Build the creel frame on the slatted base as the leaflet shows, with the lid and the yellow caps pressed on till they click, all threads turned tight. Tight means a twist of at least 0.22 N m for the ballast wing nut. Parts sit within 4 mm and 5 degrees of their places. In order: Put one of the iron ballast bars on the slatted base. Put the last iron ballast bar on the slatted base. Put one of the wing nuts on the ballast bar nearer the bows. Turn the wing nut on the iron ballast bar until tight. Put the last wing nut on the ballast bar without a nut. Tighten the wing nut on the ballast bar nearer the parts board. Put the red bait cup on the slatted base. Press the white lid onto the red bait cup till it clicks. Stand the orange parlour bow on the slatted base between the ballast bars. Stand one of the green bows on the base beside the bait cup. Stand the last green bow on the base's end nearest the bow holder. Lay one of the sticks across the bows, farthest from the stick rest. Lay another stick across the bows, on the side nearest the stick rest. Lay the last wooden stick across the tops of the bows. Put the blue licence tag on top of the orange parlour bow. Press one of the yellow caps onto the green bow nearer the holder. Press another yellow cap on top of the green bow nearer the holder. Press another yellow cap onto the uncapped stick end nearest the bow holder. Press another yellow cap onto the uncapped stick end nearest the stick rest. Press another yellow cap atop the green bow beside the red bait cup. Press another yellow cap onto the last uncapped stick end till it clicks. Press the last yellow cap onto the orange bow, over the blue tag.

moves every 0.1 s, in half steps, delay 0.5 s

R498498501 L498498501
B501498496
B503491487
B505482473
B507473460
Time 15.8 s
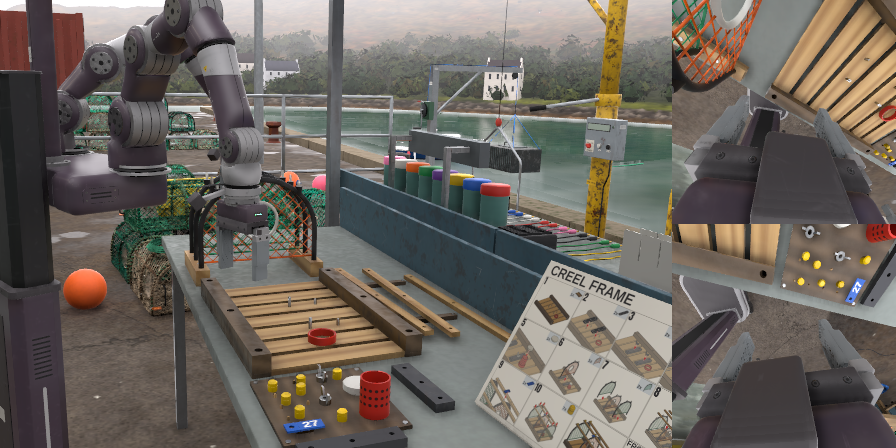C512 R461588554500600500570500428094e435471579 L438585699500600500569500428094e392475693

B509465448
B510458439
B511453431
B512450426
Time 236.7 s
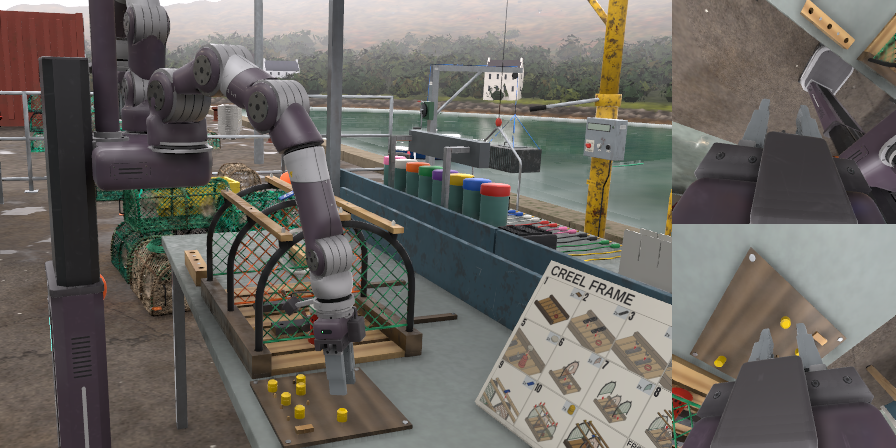C512 R508629522513599495467500406036e477511548 L348532747500600500564500423040e376435698

R500536500
R500522500
R499510503
R499502503499500498464
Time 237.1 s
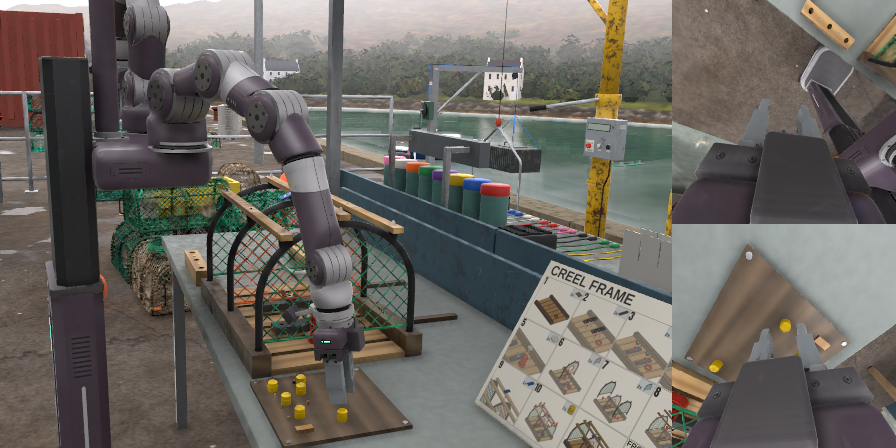C512 R508635522513599496467500406036e477516548 L348532748500600500564500423040e376435699

hold
hold
hold
hold
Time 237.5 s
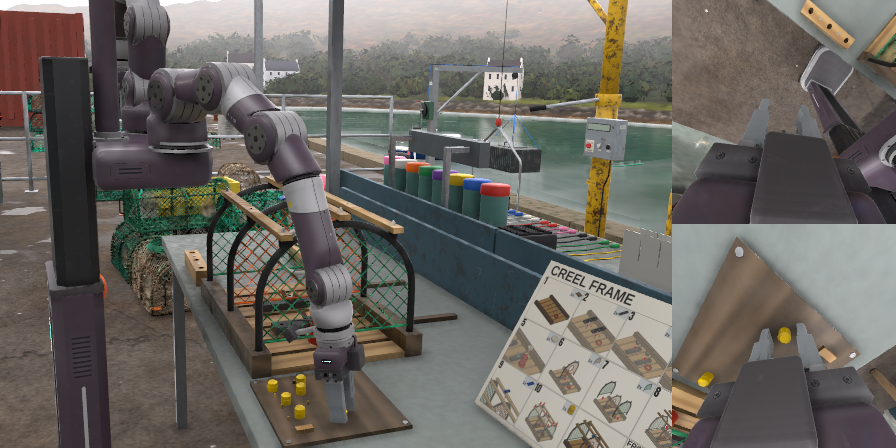C512 R508642522513599496467501406036e476525549 L348532747500600500564500423040e376435699

hold
R500480500
R501456502
R499430504
R500410506501498502500
R501392508501494502500
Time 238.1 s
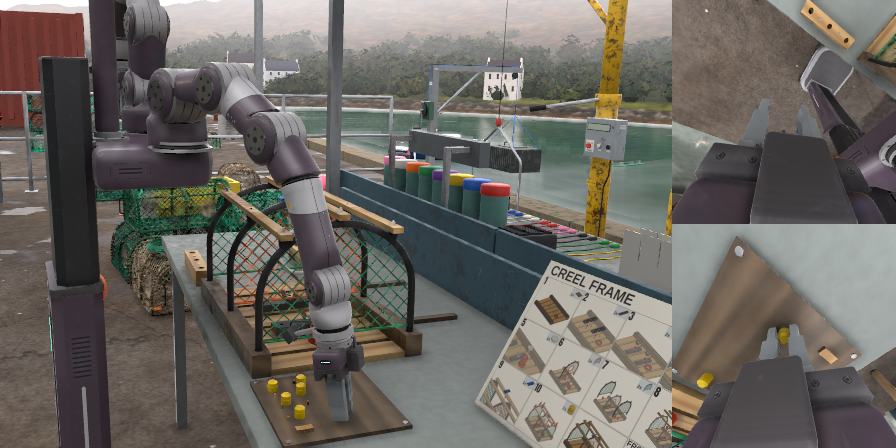C512 R508642522513599496467501406017e476525549 L348532747500600500564500423040e376435698

R502382512501492502500
R503376514500492500500
R503376514500492500500
R503378514503490501500
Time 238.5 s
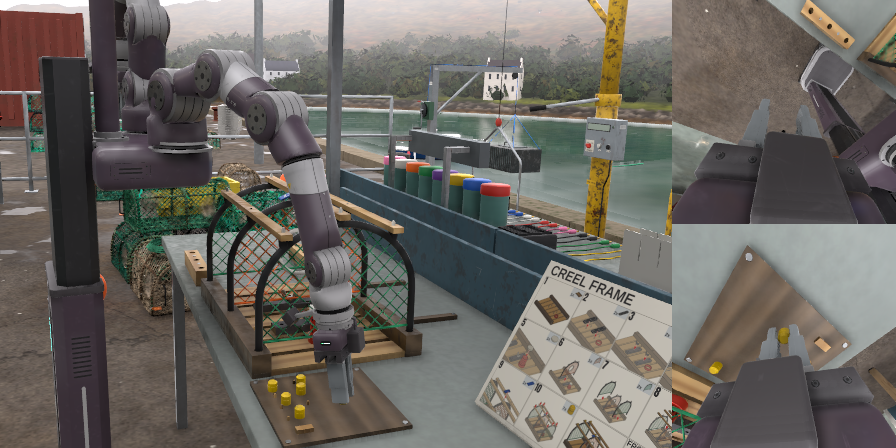C512 R509632522514599496467500406017e477516548 L348532747500600500564500423040e376435698

R503378514503490501500
R504378518501492502500
R505380528501492502500
R508390548501490502500
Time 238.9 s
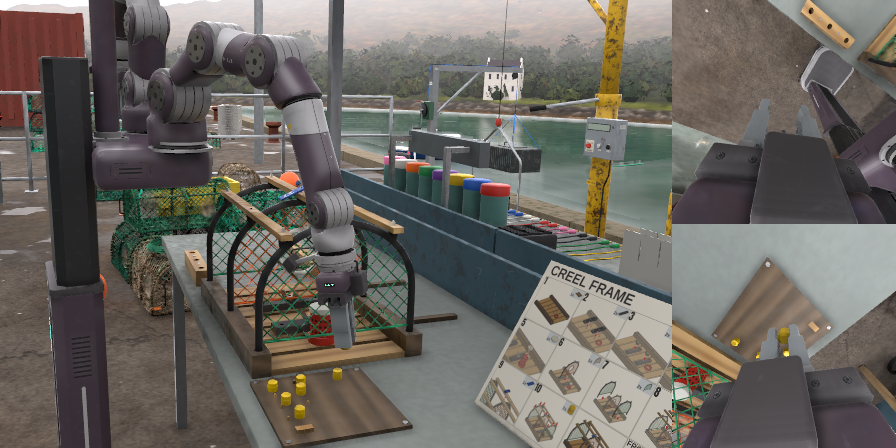C512 R509606524514599495472500404017e476493551 L348532747500600500564500423040e376435698

R510406573501490502500
R514434595503492501500
R517460610503492501500
R519480621503492501500
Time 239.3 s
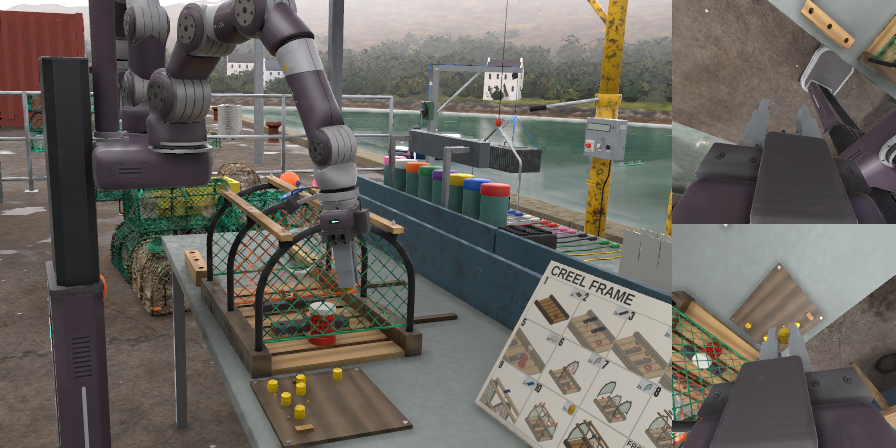C512 R510581527514599496478500402017e471472557 L348532747500600500564500423040e376435698

R517494623502490499500
R517500623502490499500
R517500623502492499500
R517498623503492501500
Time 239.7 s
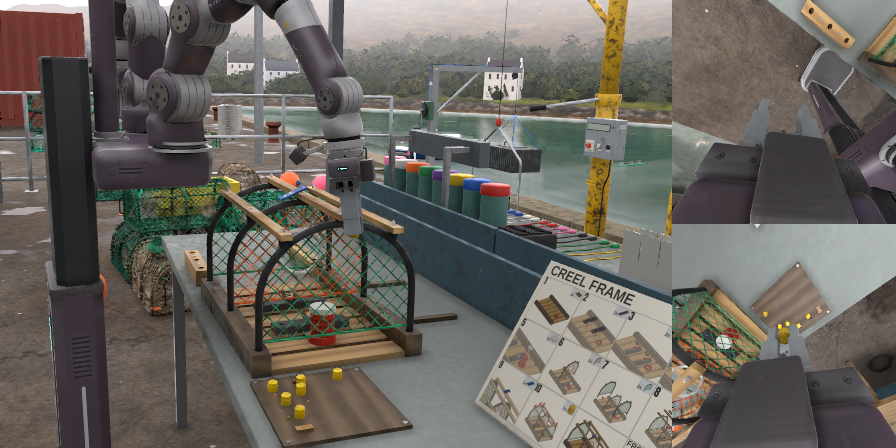C512 R512564544514599497484499401017e466457570 L348532748500600500564500423040e376435698

R518500625503490501500
R518500625502490499500
R515500624502492499500
R511500623502492499500
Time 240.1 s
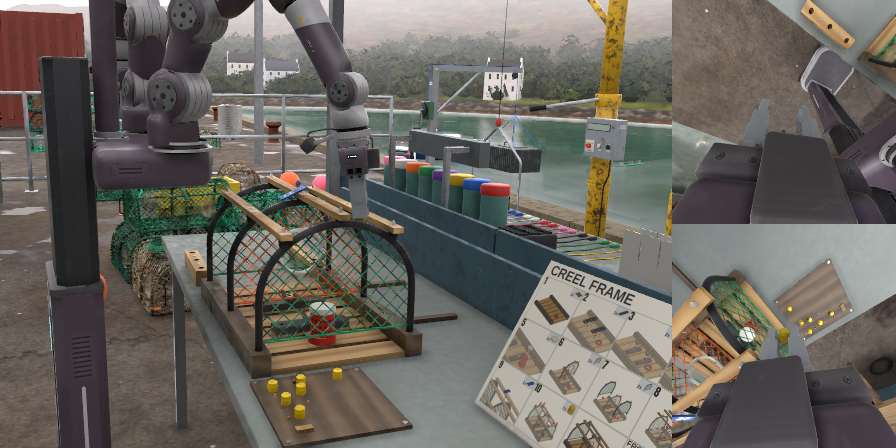C512 R516562569514599498491499400017e467452584 L348532748500600500564500423040e376435698

R507500623503490501500
R498500623503490501500
R490500624502490499500
R479500624502492499500
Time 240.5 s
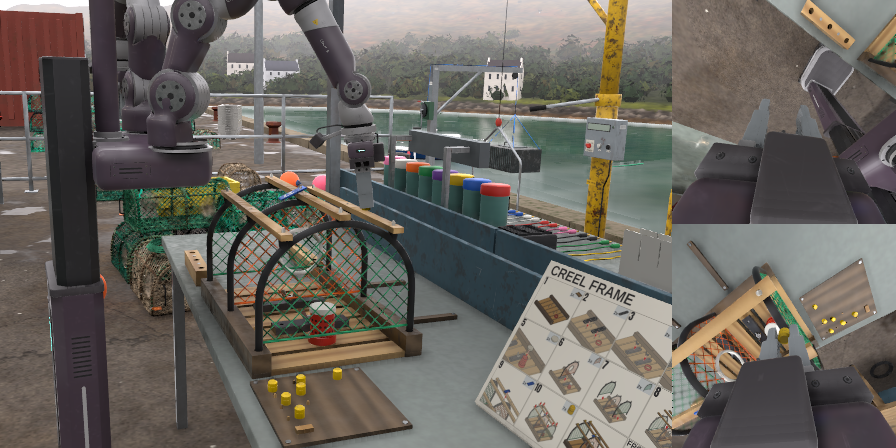C512 R520562595514599499497499400017e469451597 L348532748500600500564500423040e376435698

R470500621502492499500
R462500617502490499500
R460498616503490501500
R458498616503492501500
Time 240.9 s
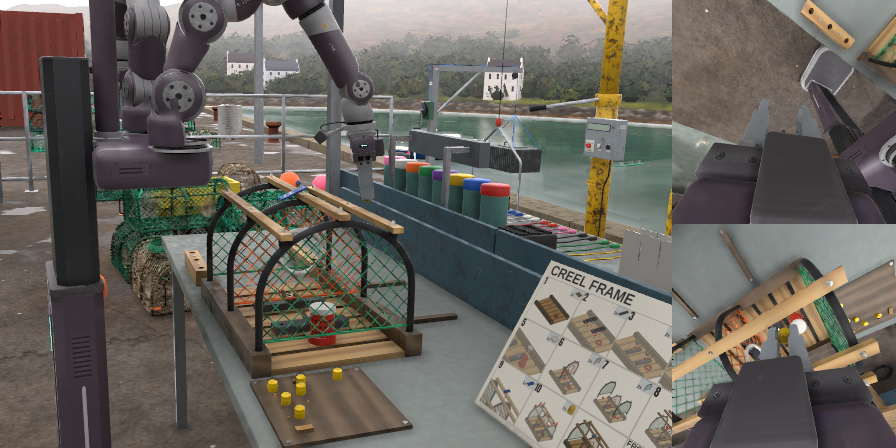C512 R521563621513599500503499400017e470452610 L348532748500600500564500423040e376435698

R457500614503492501500
R457500614503490501500
R458500616503490501500
R455500615502492499500
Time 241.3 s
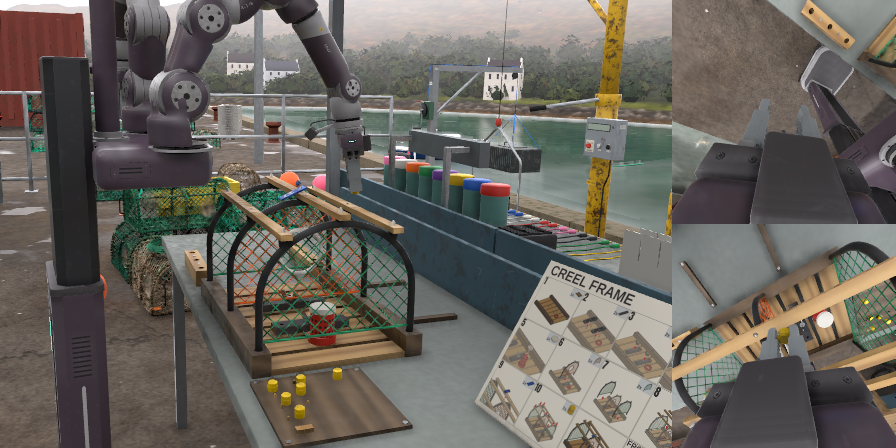C512 R514563647514599500510499400017e467453623 L348533748500600500564500423040e376435698

R455500615502492499500
R457500614503490501500
R457500614503490501500
R459500607502492499500
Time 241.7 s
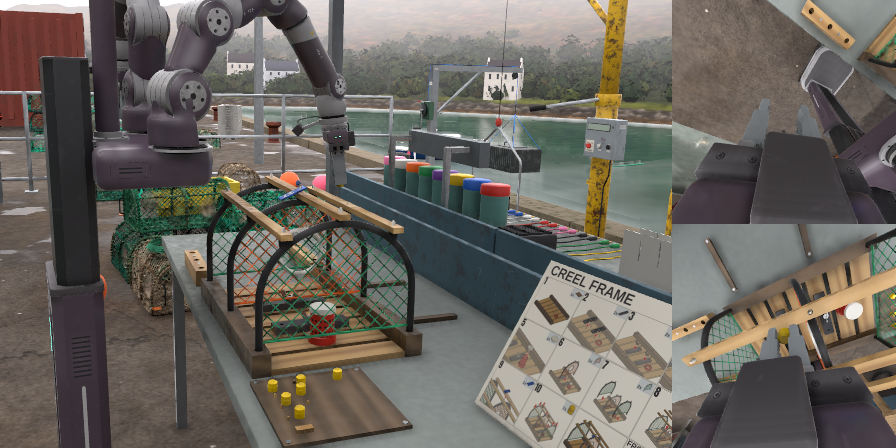C512 R505563671514599501516499401017e462456636 L348533748500600500564500423040e376435698

R462502598502492499500
R472514571
R483526542
R493522517
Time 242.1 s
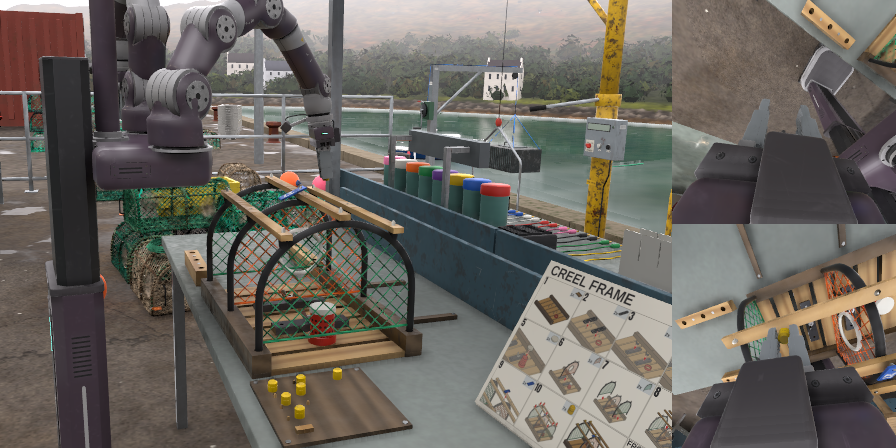C512 R496563696513599502522499402017e458462649 L348533748500600500564500423040e376435698

R498512505
R499504498
hold
hold
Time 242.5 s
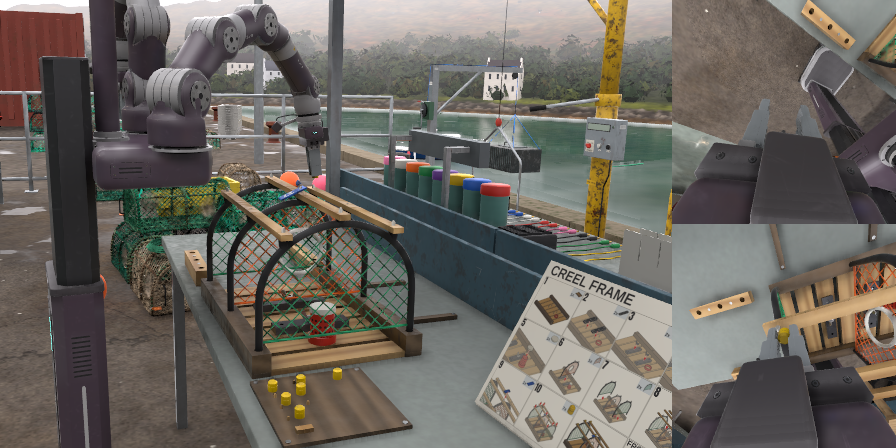C512 R489565714514599503526499403017e454470660 L348533748500600500564500423040e376435698

hold
hold
hold
R501498496
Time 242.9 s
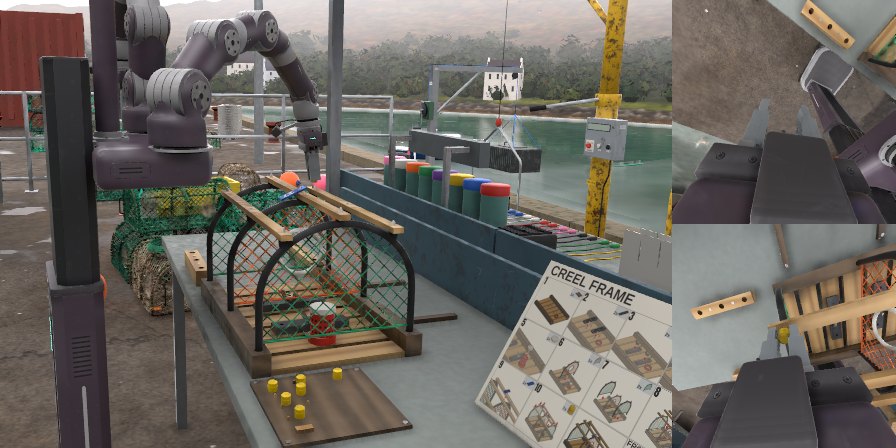C512 R489568716513599503526500403017e454473662 L348533748500600500564500423040e376435698

hold
R499500496
R499500496
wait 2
R497498499
R496500499
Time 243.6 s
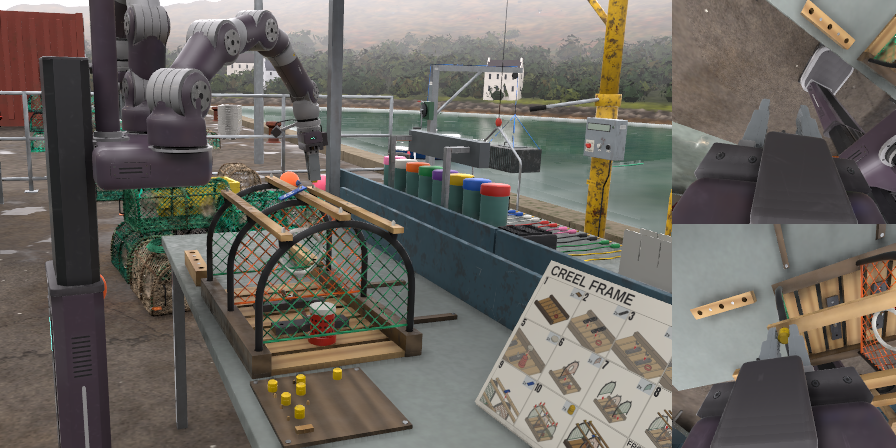C512 R489568715514599503526500403017e454473662 L348533748500600500564500423040e376435698

R496506499
R497510499
R499510496
R499508496
R499508496
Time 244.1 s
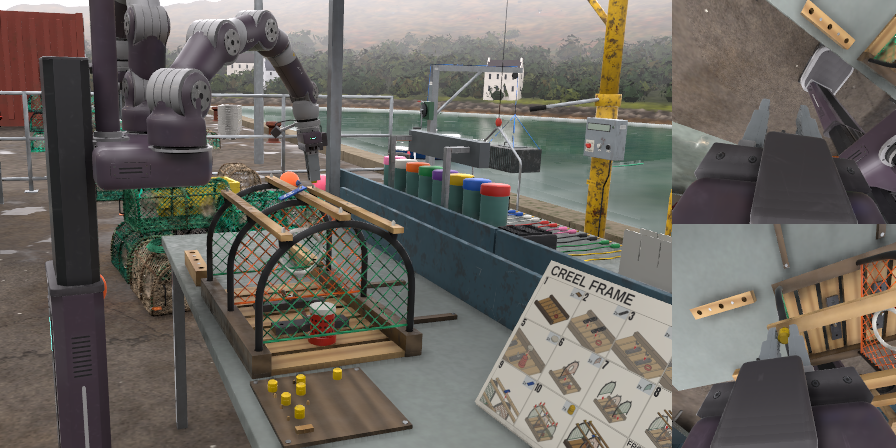C512 R489568716513599503526500403017e454473662 L348533748500600500564500423040e376435698

hold
R499500498
hold
hold
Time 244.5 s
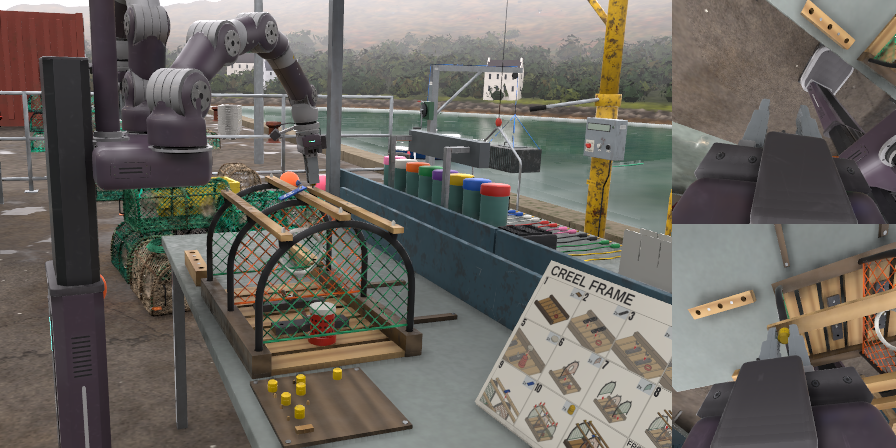C512 R488570716514599503526500403017e454474662 L348533748500600500564500423040e376435698

hold
R501508497
R501516497
R501520496
R501526496
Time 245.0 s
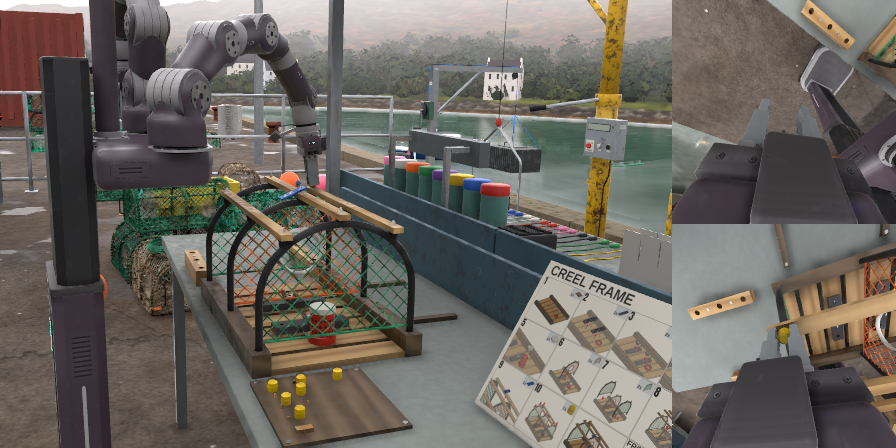C512 R488571716513599503526500403017e454475663 L348533748500600500564500423040e376435698

R501528496499498503500
R502524495
R502516493
R502506493
R502500495
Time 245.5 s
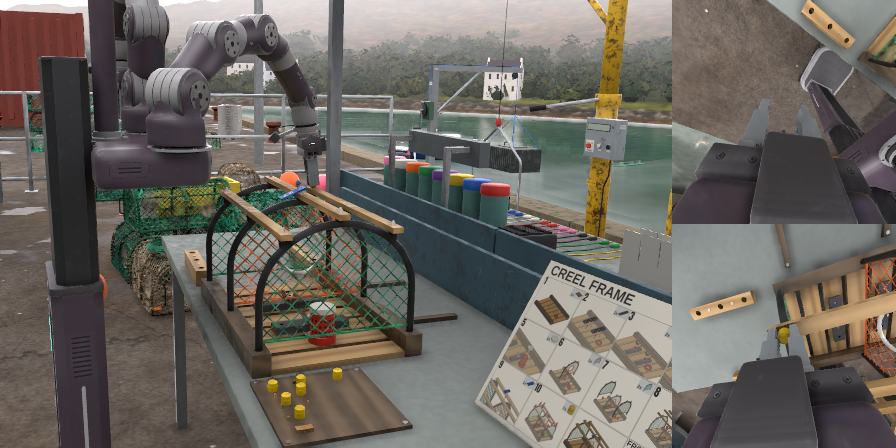C512 R488571716514599504526500403017e454476663 L348533748500600500564500423040e376434698

R501496496498500501515
hold
hold
hold
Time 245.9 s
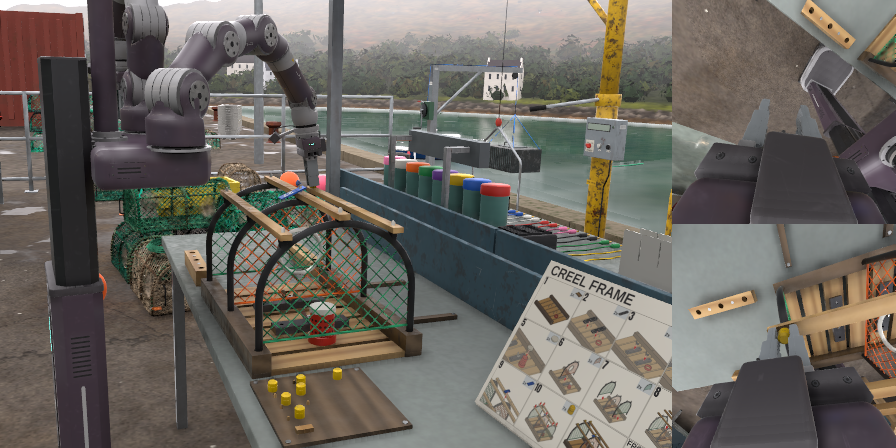C512 R488571716514599505527501404017e455476663 L348533748500600500564500423040e376435699

hold
hold
R499480498
R500460494502500499504
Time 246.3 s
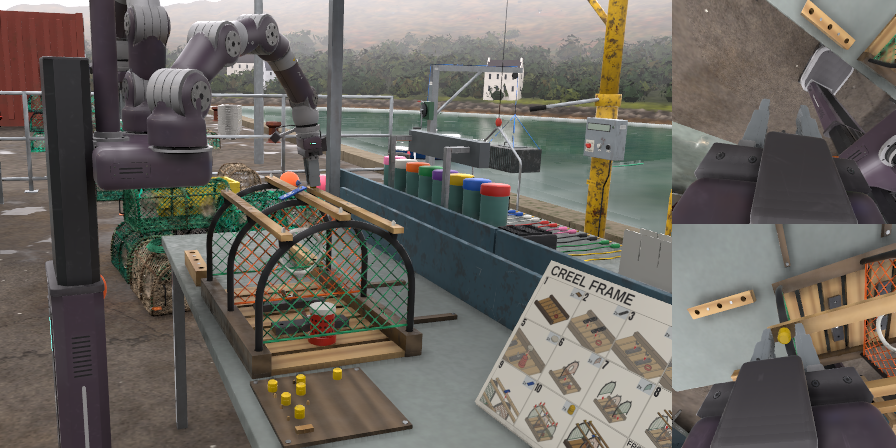C512 R488571716513599504527500404032e454475663 L348533748500600500564500423040e376435698

R500446468
R499446437498502501500
R501456404499504503500
R501472381499504503500
R500480371499504503500
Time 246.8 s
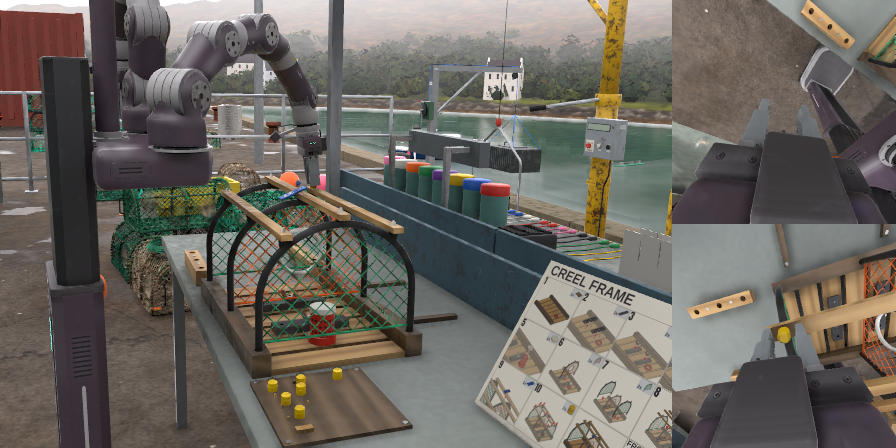C512 R488570716513599504527500404032e454474662 L348533748500600500564500423040e376435698

R499484369499504503500
R499486369497504503500
R499490369497504503500
R500494371497504503500
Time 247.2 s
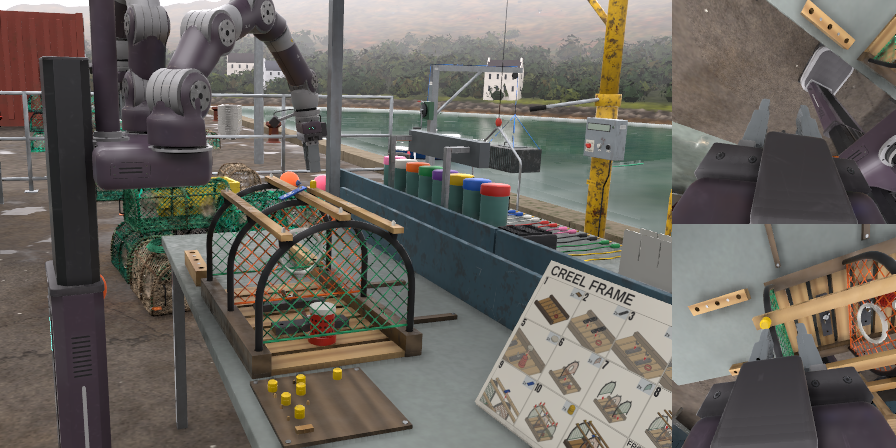C512 R488560704513599504525501403036e453462653 L348533748500600500564500423040e376435698

R501496368497504503500
R501498368497504503500
R501500368498504501500
R500500371498504501500
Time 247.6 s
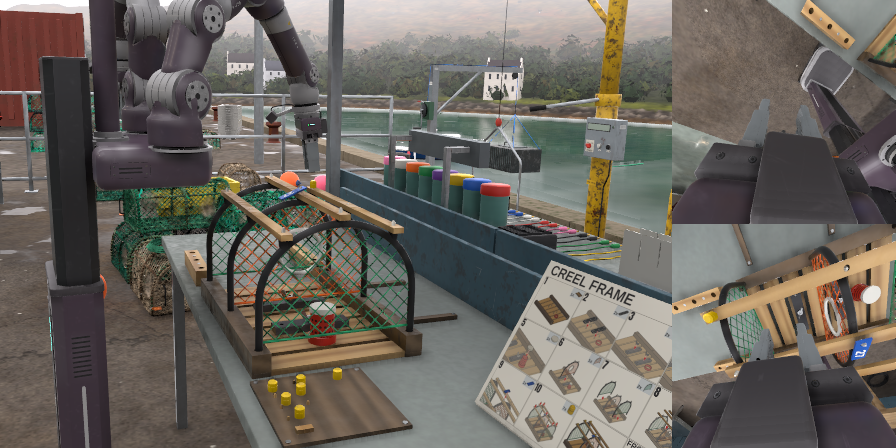C512 R489556677512599504523501403036e451450637 L348533748500600500564500423040e376435699

R499500369497506503500
R499500369
R502500370496504501500
R502500370496504501500
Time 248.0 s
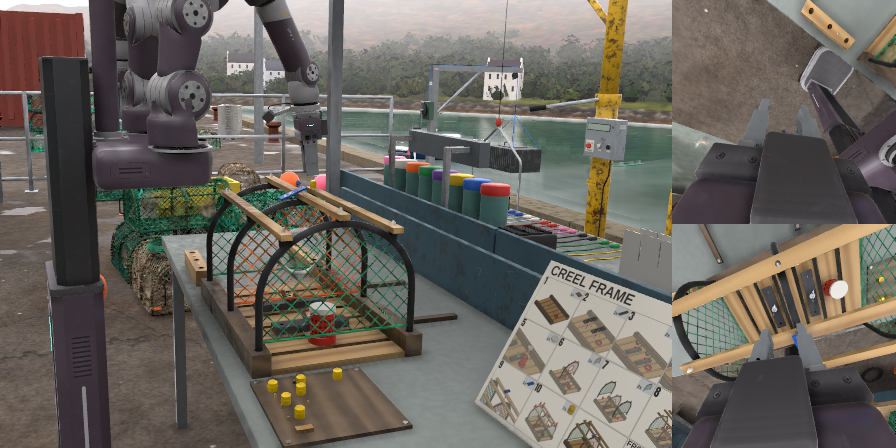C512 R489555650510599503521501402036e449444622 L348533748500600500564500423040e376435699

R500502371497504503500
R501502368497504503500
R502500370496506501500
R502500370496506501500
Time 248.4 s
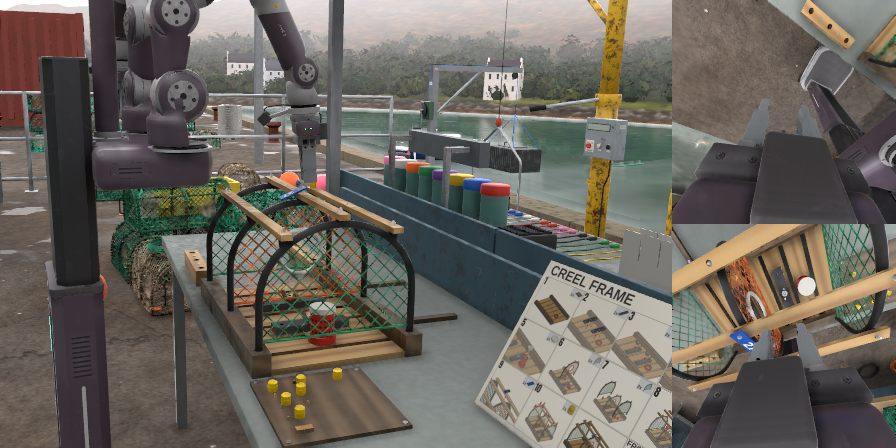C512 R489555623509600503518502402036e447440609 L348533748500600500564500423040e376435699

R502502370497504503500
R502502370497504503500
R502502370
R500504371496504501500
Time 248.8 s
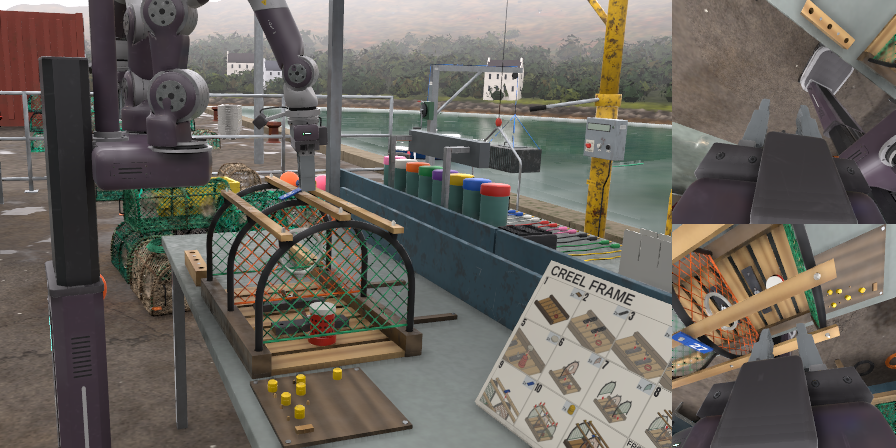C512 R489555596507600503515502401036e447440598 L348532748500600500564500423040e376435699

R500510373497504503500
R500530379497504503500
R501554387496504501500
R500582413496504501500
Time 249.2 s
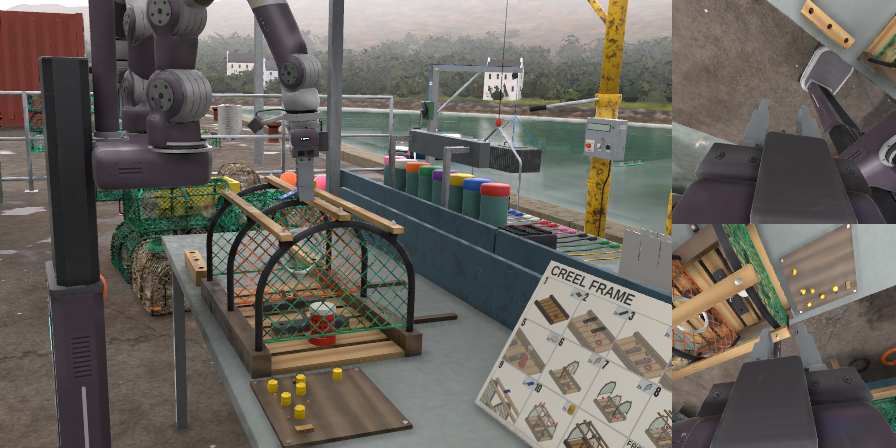C512 R489555569506600503512502401036e450442587 L348532748500600500564500423040e376435699

R501606441497504503500
R501618466497504503500e544582438 Le500502500
R500624481496504501500
R499626490496504501500
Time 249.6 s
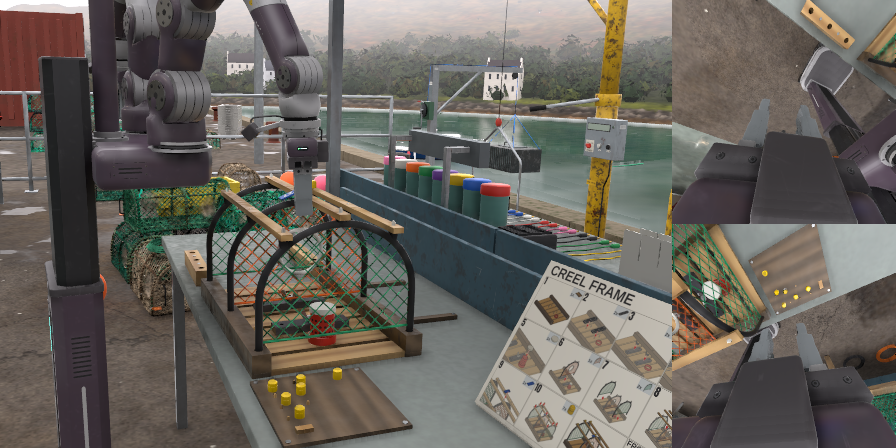C512 R489558543504600503510502400036e454448572 L348532748500600500564500423040e376435699

R497626492498504501500
R499626492498506501500
R499624492
R498612494498504501500
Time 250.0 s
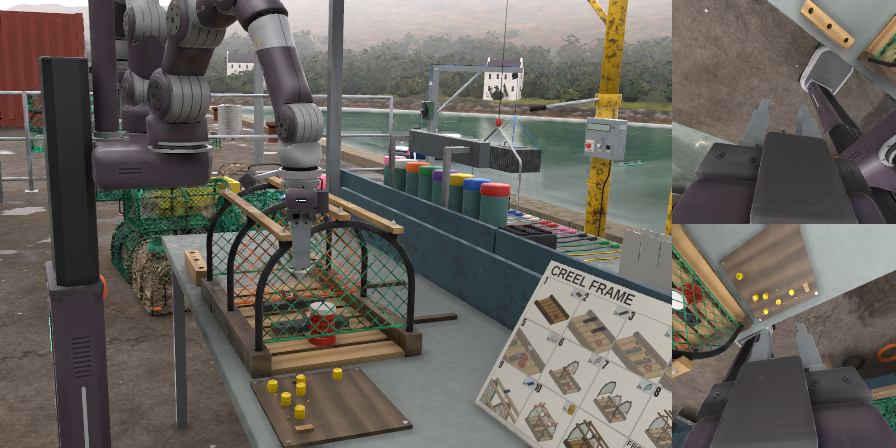C512 R489579528502600502507502400036e462464557 L348532747500600500564500423040e376435699

R498596494
R499574496
R499550498497502499500
R500526500
